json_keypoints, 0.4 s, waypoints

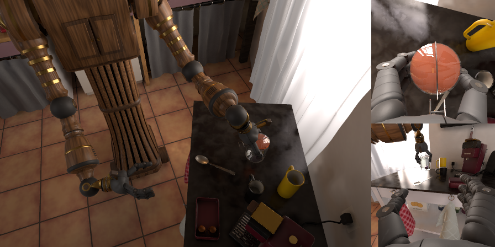R 615 53 972, 19 98 4, 98 -20 5, 108, tips 0 -63 145, 23 62 147, 0 62 147, -23 62 147. L 631 519 994, 15 48 -86, 96 -26 2, 76, tips 0 49 145, 23 -39 146, 0 -44 147, -23 -39 147. Camera 1067 69 1870, -58 18 -79, 32 95 -2
{"right": {"points": [591.4, -64.1, 966.7, 552.1, 66.0, 968.8, 677.2, 41.0, 975.2], "thumb": [0.0, -63.4, 145.0], "index": [23.0, 62.0, 146.6], "middle": [0.0, 62.0, 146.6], "ring": [-23.0, 62.0, 146.6]}, "left": {"points": [613.2, 460.9, 1097.7, 677.5, 506.5, 995.4, 585.4, 531.7, 993.3], "thumb": [0.0, 49.3, 145.1], "index": [23.0, -39.0, 146.5], "middle": [0.0, -44.0, 146.6], "ring": [-23.0, -38.8, 146.7]}}

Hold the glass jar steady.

{"right": {"points": [602.6, -73.4, 977.6, 566.5, 57.7, 977.7, 690.9, 29.8, 984.9], "thumb": [0.0, -63.7, 144.9], "index": [23.0, 61.6, 146.1], "middle": [0.0, 61.6, 146.1], "ring": [-23.0, 61.6, 146.1]}, "left": {"points": [601.2, 380.5, 1110.6, 672.9, 398.7, 1007.9, 612.1, 451.6, 1006.4], "thumb": [0.0, 23.7, 142.3], "index": [23.0, -23.7, 144.4], "middle": [0.0, -27.0, 144.6], "ring": [-23.0, -23.9, 144.6]}}
